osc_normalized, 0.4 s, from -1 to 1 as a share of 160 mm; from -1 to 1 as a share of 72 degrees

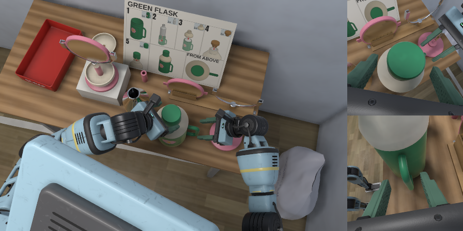R 516 -149 885, -6 73 -68, 100 8 -1, 50. L 496 -24 1014, 50 -40 -77, -64 -77 -1, 88. Base. Camera 205 -124 2024, 28 7 -96, 25 -97 0

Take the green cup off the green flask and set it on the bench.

[-0.007, 0.172, -0.166, 0.000, 0.000, 0.000, 0.09, 0.118, -0.103, -0.191, 0.001, 0.002, -0.001, -0.60, 0.000, 0.000, 0.000]
